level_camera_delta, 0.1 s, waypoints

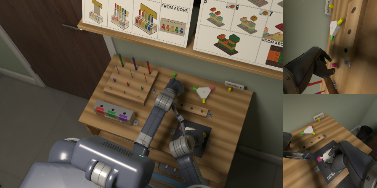R 7 1381 588, -37 79 49, 93 30 23, 14, tips 16 26 124, 15 68 125, 6 44 74, -10 40 66, -22 39 60. L -54 1417 822, -35 82 46, -80 0 -60, 15, tips 15 -26 124, 15 -68 126, 6 -43 75, -10 -41 66, -21 -39 59. Base. Camera 1445, -12 86 50, 99 14 0

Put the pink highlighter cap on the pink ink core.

R494510501498499501506t500499500i498509502m500500499r500500500l500501500 L497509505498500499499t500500500i500500500m500500499r500500500l499500500 B500500500
